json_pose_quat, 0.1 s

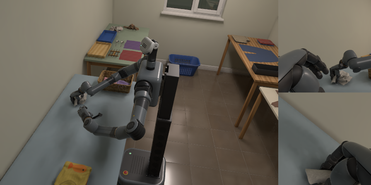R 684 -99 817, 3 -1 -100, 100 0 3, 15, tips 16 22 124, 24 53 125, 6 53 125, -13 54 122. L 448 205 1009, 2 -79 -61, -85 31 -43, 44, tips 17 -17 124, 26 -76 125, 6 -77 124, -15 -77 121. Base. Camera -18 1423 2098, 7 -82 -57, -98 -15 9
{"right": {"position": [0.684, -0.099, 0.817], "rotation": [0.012, 0.708, 0.706, 0.006], "gripper": 0.015, "thumb": [0.016, 0.022, 0.124], "index": [0.024, 0.053, 0.125], "middle": [0.006, 0.053, 0.125], "ring": [-0.013, 0.054, 0.122]}, "left": {"position": [0.448, 0.205, 1.009], "rotation": [0.203, 0.438, -0.784, 0.391], "gripper": 0.044, "thumb": [0.017, -0.017, 0.124], "index": [0.026, -0.076, 0.125], "middle": [0.006, -0.077, 0.124], "ring": [-0.015, -0.077, 0.121]}, "base": [0.000, 0.000, 0.000]}

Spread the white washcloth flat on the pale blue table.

{"right": {"position": [0.685, -0.100, 0.815], "rotation": [0.014, 0.708, 0.706, 0.006], "gripper": 0.000, "thumb": [0.017, 0.032, 0.124], "index": [0.023, 0.048, 0.124], "middle": [0.006, 0.048, 0.125], "ring": [-0.013, 0.048, 0.121]}, "left": {"position": [0.449, 0.205, 1.008], "rotation": [0.204, 0.438, -0.784, 0.391], "gripper": 0.043, "thumb": [0.017, -0.016, 0.124], "ring": [-0.016, -0.077, 0.121]}}
